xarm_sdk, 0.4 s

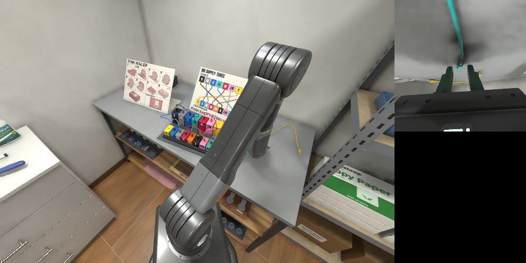R 410 -432 25, 27 -66 -70, 92 39 0, 28. Base. Head -7 44. Camera -88 -12 672, 71 -8 -70, -12 -99 0
arm.set_servo_cartesian([410.0, -432.4, 25.3, -179.9, 45.3, 112.8])
arm.set_gripper_position(215)
base.move(0.0, 0.0, 0.0)
head.move(-6.9, 44.3)

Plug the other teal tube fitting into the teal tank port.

arm.set_servo_cartesian([413.4, -440.7, 15.8, -179.9, 45.3, 112.9])
base.move(-0.1, -0.1, 0.0)
